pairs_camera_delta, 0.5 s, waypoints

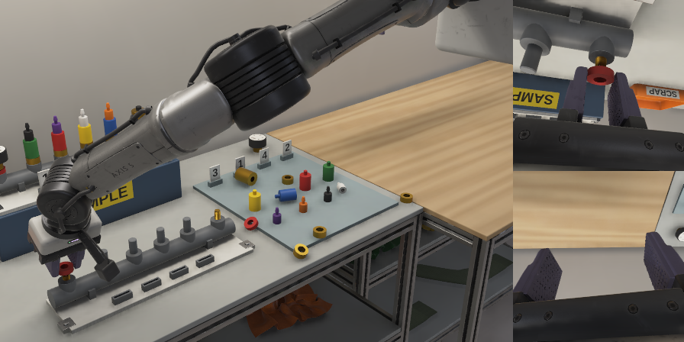R 314 -348 1540, 1 90 44, -66 34 -67, 94. L -309 141 1034, -27 66 71, -78 28 -56, 26. Base. Camera 1428, -1 -90 -44

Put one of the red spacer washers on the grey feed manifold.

R: position x=+0 y=+0 z=+0 | L: position x=-1 y=+2 z=+2 grip=-26 | base forward=+0 left=+0 turn_left=+0.0
